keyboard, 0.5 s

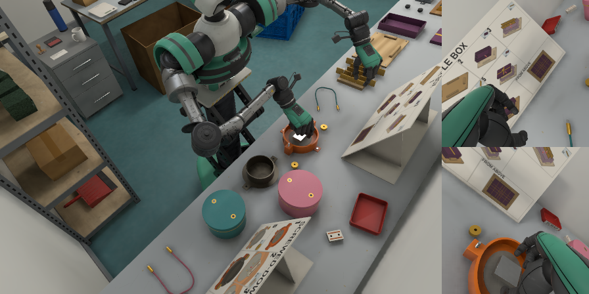R 195 876 750, 0 100 0, 73 0 -68, 38, tips 15 10 124, 15 83 126, 6 43 74, -10 40 66, -21 39 59. L 446 789 913, -1 100 0, -45 0 89, 18, tips 15 -24 125, 15 -70 126, 7 -44 74, -10 -40 66, -21 -39 60. Base. Camera 1778, -10 77 62, 99 13 0

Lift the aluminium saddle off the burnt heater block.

R> a1 f15 x9 thumb 0 5 0 index 0 -6 0 L> z13 thumb 0 9 0 index 0 -9 0
